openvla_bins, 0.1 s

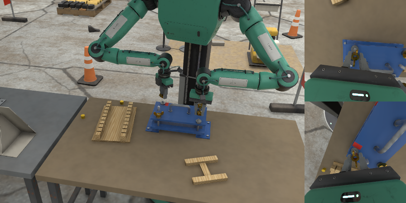R 62 -34 1709, -2 85 53, 50 46 -73, 23. L 240 57 1565, -2 85 53, -96 -16 23, 23. Base. Camera 1879, 1 -85 -53

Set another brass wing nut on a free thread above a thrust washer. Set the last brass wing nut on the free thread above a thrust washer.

128 131 130 128 128 128 0 128 131 129 128 128 128 0 128 128 128
